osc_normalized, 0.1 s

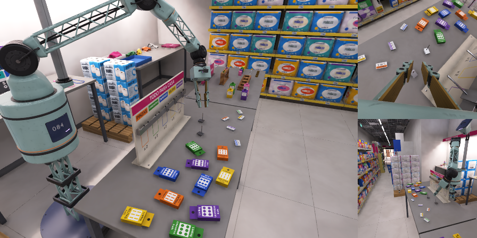R 716 604 995, 28 -44 -86, -78 -63 7, 32. Base. Camera 1067 -562 1574, -36 79 -50, 91 41 -1

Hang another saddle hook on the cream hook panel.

[-0.003, 0.007, -0.025, -0.003, -0.023, -0.009, 0.64, 0.000, 0.000, 0.000]
